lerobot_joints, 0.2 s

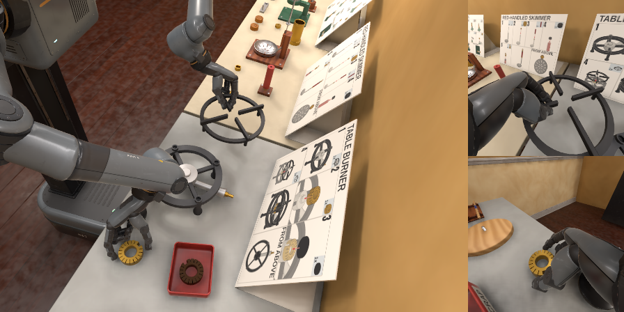R joints 72 66 -106 90 -111 92 32, 447 -422 796, 34 -51 -79, -88 -47 -8, 43, tips 17 5 124, 27 86 125, 6 44 75, -13 40 67. L joints 79 54 -84 112 -140 71 -41, 563 35 917, 30 -44 -85, -76 -64 6, 0, tips 17 -38 123, 24 -55 125, 6 -54 125, -14 -43 55. Torso joints 644. Camera 675 -657 1571, -5 61 -79, 96 24 12
{"right_j1.pos": 71.5, "right_j2.pos": 65.9, "right_j3.pos": -105.7, "right_j4.pos": 89.8, "right_j5.pos": -111.4, "right_j6.pos": 91.7, "right_j7.pos": 32.2, "right_grip.pos": 45, "right_thumb_x.pos": 17.3, "right_thumb_y.pos": 5.1, "right_thumb_z.pos": 123.9, "right_index_x.pos": 27.1, "right_index_y.pos": 85.7, "right_index_z.pos": 125.3, "right_middle_x.pos": 5.6, "right_middle_y.pos": 43.9, "right_middle_z.pos": 75.0, "right_ring_x.pos": -13.1, "right_ring_y.pos": 40.4, "right_ring_z.pos": 66.6, "left_j1.pos": 78.8, "left_j2.pos": 54.0, "left_j3.pos": -83.5, "left_j4.pos": 111.5, "left_j5.pos": -139.9, "left_j6.pos": 70.9, "left_j7.pos": -40.9, "left_grip.pos": 0, "left_thumb_x.pos": 16.8, "left_thumb_y.pos": -37.7, "left_thumb_z.pos": 123.0, "left_index_x.pos": 24.2, "left_index_y.pos": -55.4, "left_index_z.pos": 125.0, "left_middle_x.pos": 5.6, "left_middle_y.pos": -53.7, "left_middle_z.pos": 124.8, "left_ring_x.pos": -13.6, "left_ring_y.pos": -43.3, "left_ring_z.pos": 55.5, "t1.pos": 644.1}

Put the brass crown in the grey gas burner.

{"right_j1.pos": 71.6, "right_j2.pos": 66.0, "right_j3.pos": -105.7, "right_j4.pos": 89.9, "right_j5.pos": -111.4, "right_j6.pos": 91.7, "right_j7.pos": 32.3, "right_grip.pos": 40, "right_thumb_x.pos": 17.3, "right_thumb_y.pos": 7.7, "right_thumb_z.pos": 123.9, "right_index_x.pos": 27.0, "right_index_y.pos": 81.1, "right_index_z.pos": 125.2, "right_middle_x.pos": 5.6, "right_middle_y.pos": 44.1, "right_middle_z.pos": 74.9, "right_ring_x.pos": -13.3, "right_ring_y.pos": 40.4, "right_ring_z.pos": 65.9, "left_j1.pos": 78.7, "left_j2.pos": 54.4, "left_j3.pos": -83.4, "left_j4.pos": 112.1, "left_j5.pos": -140.2, "left_j6.pos": 70.8, "left_j7.pos": -40.4, "left_grip.pos": 0, "left_thumb_x.pos": 23.3, "left_thumb_y.pos": -70.8, "left_thumb_z.pos": 105.9, "left_index_x.pos": 22.2, "left_index_y.pos": -33.6, "left_index_z.pos": 114.2, "left_middle_x.pos": 5.6, "left_middle_y.pos": -43.3, "left_middle_z.pos": 119.1, "left_ring_x.pos": -13.5, "left_ring_y.pos": -43.2, "left_ring_z.pos": 56.0, "t1.pos": 644.4}
